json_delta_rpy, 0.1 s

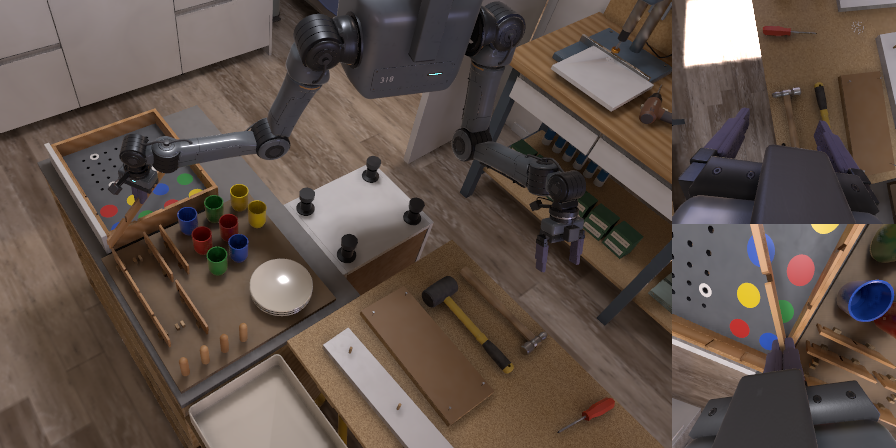R -28 -722 146, -10 -7 -99, 58 80 -12, 6. L 559 280 306, 50 0 -87, 0 -100 1, 94. Camera 1136 -646 1443, -57 27 -78, 30 95 11

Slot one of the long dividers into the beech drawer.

{"right": {"position": {"x": -17.8, "y": -0.2, "z": -0.1}, "rotation": {"roll": -0.4, "pitch": 0.1, "yaw": -3.7}, "grip": 0.00}}
